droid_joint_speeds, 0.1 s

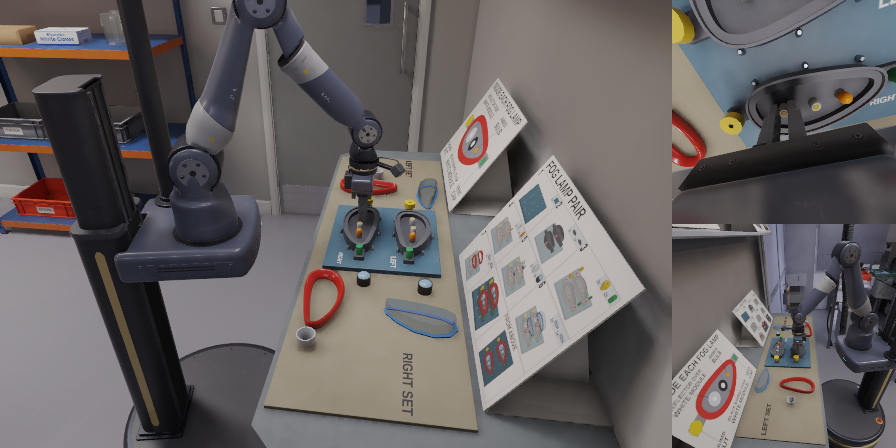R joints -4 32 105 0 43 15, 438 24 51, 1 0 -100, -20 -98 0, 13. Torso joints 542. Base. Camera 307 -953 625, 6 85 -52, 100 -7 -1

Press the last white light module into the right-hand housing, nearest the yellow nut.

[-0.01, 0.07, -0.01, 0.00, -0.05, 0.01, 0.94, 0.002, 0.000, 0.000, 0.00]
